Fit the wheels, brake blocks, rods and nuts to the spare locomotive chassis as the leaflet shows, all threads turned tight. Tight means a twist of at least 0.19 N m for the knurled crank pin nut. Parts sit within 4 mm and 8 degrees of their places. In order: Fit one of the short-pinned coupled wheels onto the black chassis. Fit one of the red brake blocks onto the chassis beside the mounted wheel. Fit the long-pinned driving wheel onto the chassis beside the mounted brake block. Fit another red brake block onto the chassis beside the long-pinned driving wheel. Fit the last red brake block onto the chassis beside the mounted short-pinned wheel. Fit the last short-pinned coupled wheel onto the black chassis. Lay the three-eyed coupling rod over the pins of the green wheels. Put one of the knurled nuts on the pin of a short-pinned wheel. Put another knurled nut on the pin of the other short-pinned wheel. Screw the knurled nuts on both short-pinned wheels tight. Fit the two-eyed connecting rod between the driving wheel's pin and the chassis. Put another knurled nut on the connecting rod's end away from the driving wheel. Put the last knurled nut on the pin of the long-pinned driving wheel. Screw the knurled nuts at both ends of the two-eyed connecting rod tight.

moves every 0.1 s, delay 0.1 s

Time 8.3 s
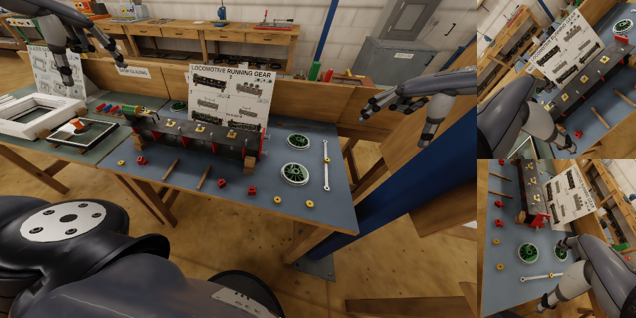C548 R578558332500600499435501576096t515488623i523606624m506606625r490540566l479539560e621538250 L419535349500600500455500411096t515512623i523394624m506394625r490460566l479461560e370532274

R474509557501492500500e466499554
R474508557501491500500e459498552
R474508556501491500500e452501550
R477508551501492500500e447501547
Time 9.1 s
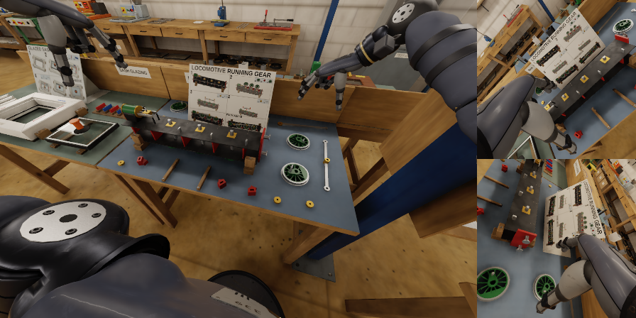C548 R559566374500600499420501560096t515488623i523606624m506606625r490540566l479539560e582538287 L419535349500600500455500411096t515512623i523394624m506394625r490460566l479461560e370532274

R500499502
hold
hold
hold
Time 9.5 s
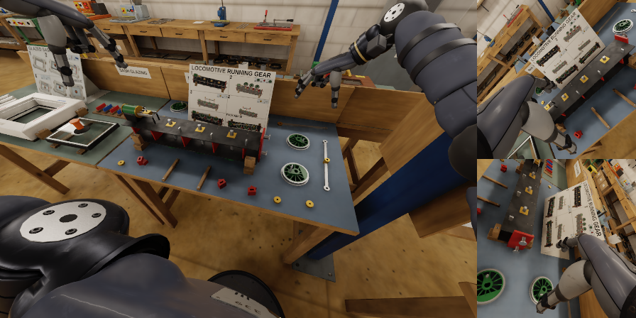C548 R558565376500600500419500559096t515488623i523606624m506606625r490540566l479539560e580537288 L419535349500600500455500411096t515512623i523394624m506394625r490460566l479461560e370532274

R500497500 L500497500
R500493499e502493499 L500493500e500493500
R500488499e504487499 L500488499e500487499
R501484500e502483499 L500483499e500483499
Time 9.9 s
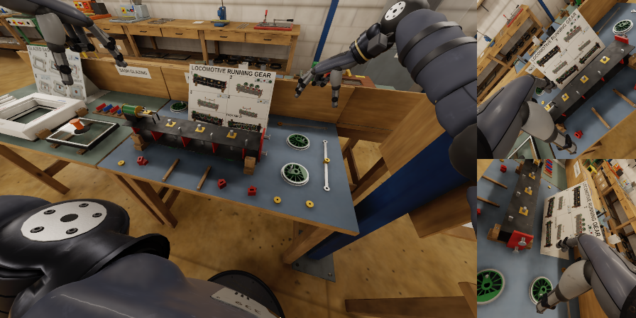C548 R558565375500600500419500559096t515488623i523606624m506606625r490540566l479539560e581537288 L419535349500600500455500411096t515512623i523394624m506394625r490460566l479461560e370532274

R500480500e500480500 L501480499e500480500
R500476500e499477500 L500477500e501477500
R500472500e497475500 L500473500e501475501
R500472500e497475500 L500472500e501475502
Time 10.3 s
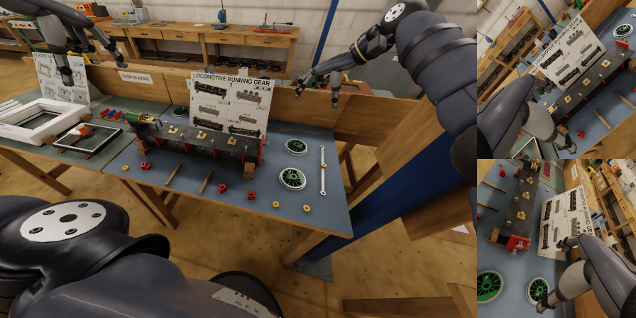C548 R558565375500600500420500559096t515488623i523606624m506606625r490540566l479539560e580535288 L419534349500600500455500411096t515512623i523394624m506394625r490460566l479461560e370530274

R500476500e499477500 L500476500e500477501
R500478499e500478500 L500478500e500478500
R500479500e501479500 L501478500e500478500
R501478500e501478500 L500478500e500478500
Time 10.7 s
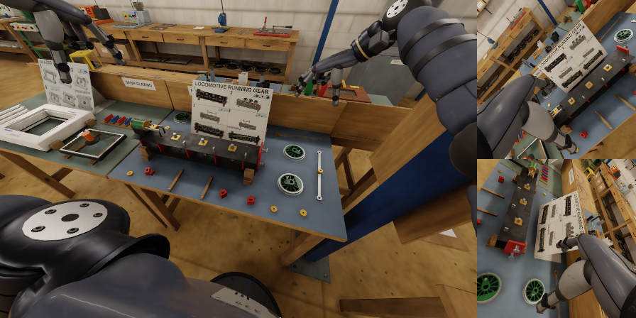C548 R558564375500600500420500559096t515488623i523606624m506606625r490540566l479539560e580536288 L419533349500600500455500411096t515512623i523394624m506394625r490460566l479461560e370531275

R501478500e501478500 L500478499e500479500
R500478500e501478500 L500478499e500478500
R500479500e501479500 L500478500e500478500
R500479500e501479500 L500478500e500478500
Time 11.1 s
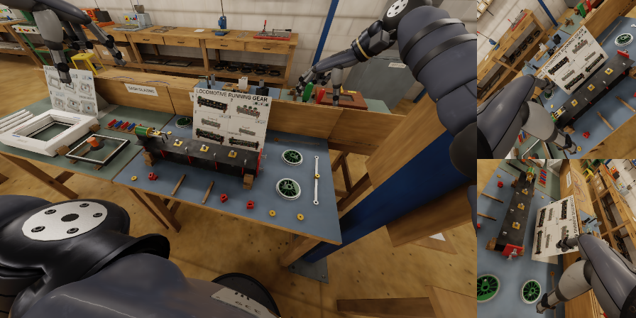C548 R558564376500600500420500559096t515488623i523606624m506606625r490540566l479539560e580535288 L419533349500600500455500411096t515512623i523394624m506394625r490460566l479461560e370530275

R500477500e500477500 L501477500e500478500
R501477500e501477499 L501478500e500478500
R500477499e501478499 L500478500e500478500
R500478499e501478500 L500478499e500478500
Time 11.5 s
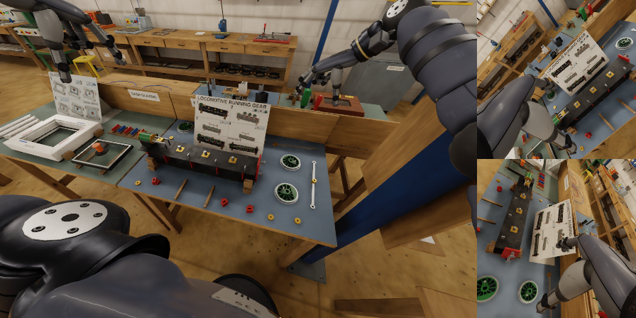C548 R558564376500600500420500559096t515488623i523606624m506606625r490540566l479539560e580536288 L419533349500600500455500411096t515512623i523394624m506394625r490460566l479461560e370531275

R500479500e501478500 L500478499e500478499
R501478500e500478500 L500478500e500478500
R500478500e500478500 L500478500e500478500
R500479500e501479500 L500479500e500478500
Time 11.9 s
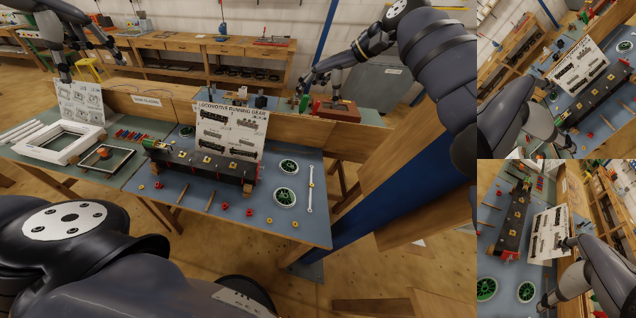C548 R558564375500600500420500559096t515488623i523606624m506606625r490540566l479539560e580536288 L419533349500600500455500411096t515512623i523394624m506394625r490460566l479461560e370531275

R500481500e503480499 L500482500e499480498
R500486500e504484499 L500486500e499483498
R500491500e503490499 L501490499e501490499
Le500496500
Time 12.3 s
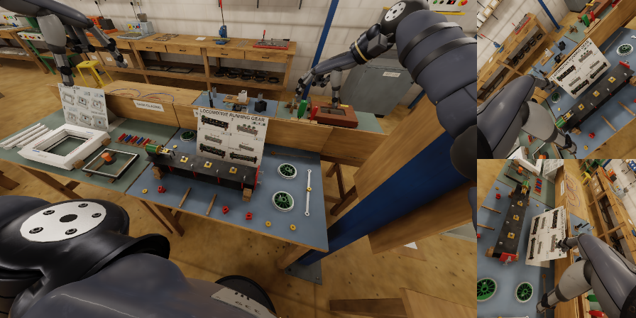C548 R558566375500600500420500559096t515488623i523606624m506606625r490540566l479539560e581538288 L419535349500600500455500411096t515512623i523394624m506394625r490460566l479461560e370532274

L500499500
hold
hold
hold
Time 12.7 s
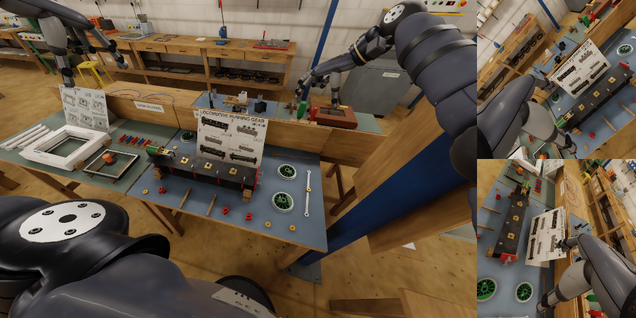C548 R558566376500600500420500559096t515488623i523606624m506606625r490540566l479539560e581538288 L419535349500600500455500411096t515512623i523394624m506394625r490460566l479461560e370532274

hold
B503500505
B508500515
B515500528
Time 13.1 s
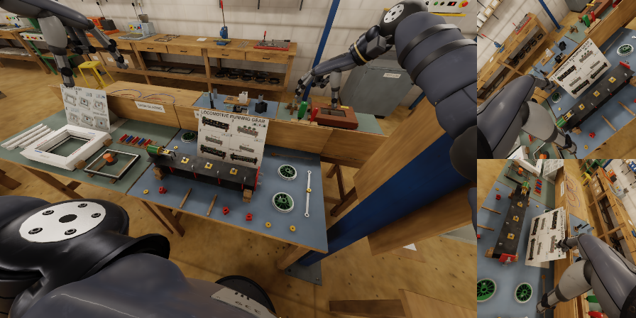C548 R558565376500600500420500559096t515488623i523606624m506606625r490540566l479539560e581538288 L419535349500600500455500411096t515512623i523394624m506394625r490460566l479461560e370532275

R499501503 L499501503 B521501539
B527501550
R498501503 B532502558
L499500501 B536502565
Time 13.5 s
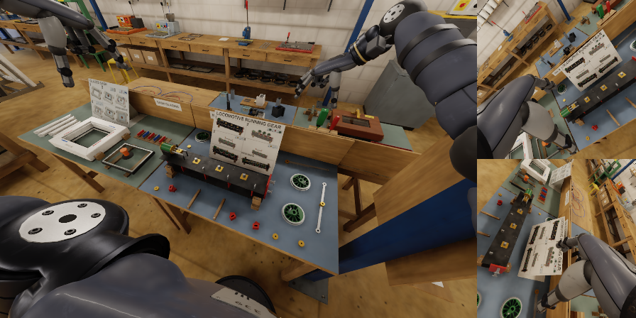C548 R558566376500600500420500559096t515488623i523606624m506606625r490540566l479539560e581538285 L419535349500600500455500411096t515512623i523394624m506394625r490460566l479461560e370532275

B539502570
R499499500 B541503573
L499500500 B542503576
B541503574
